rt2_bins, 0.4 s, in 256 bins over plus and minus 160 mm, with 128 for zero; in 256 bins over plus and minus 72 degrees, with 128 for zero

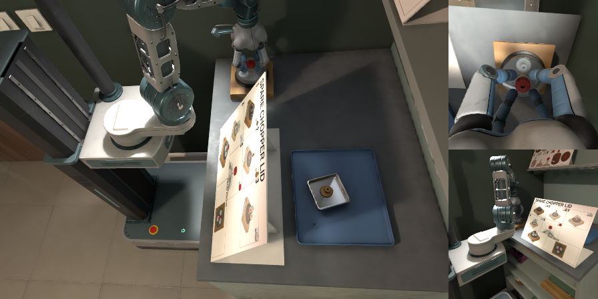R 448 220 102, 0 0 -100, 67 75 0, 41, tips 0 -30 157, 30 0 157, 0 30 157, -30 0 157. Base. Camera 495 -516 828, -14 48 -86, 99 5 -13

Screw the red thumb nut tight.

0 128 128 128 128 128 209 190 128 128 128 128 128 128 128 128 128 128 128 128 128 128 128
